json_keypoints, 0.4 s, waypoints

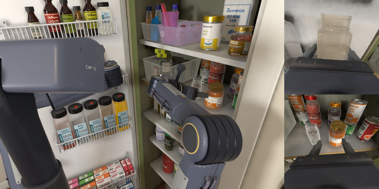R 520 -303 1295, 55 -75 -37, -77 -62 13, 68. L 559 153 1405, 81 57 -8, 58 -82 0, 96. Camera -168 -178 1648, 87 16 -47, 15 -99 -4
{"right": {"points": [454.8, -212.2, 1338.6, 554.2, -275.4, 1289.1, 486.7, -329.9, 1300.4]}, "left": {"points": [461.4, 83.8, 1415.1, 592.6, 105.2, 1405.0, 525.5, 200.3, 1404.9]}}

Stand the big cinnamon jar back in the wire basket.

{"right": {"points": [454.7, -212.1, 1337.6, 554.3, -275.8, 1289.2, 486.4, -330.0, 1300.1]}, "left": {"points": [437.1, 66.9, 1417.6, 568.4, 88.5, 1407.2, 501.1, 183.6, 1407.6]}}
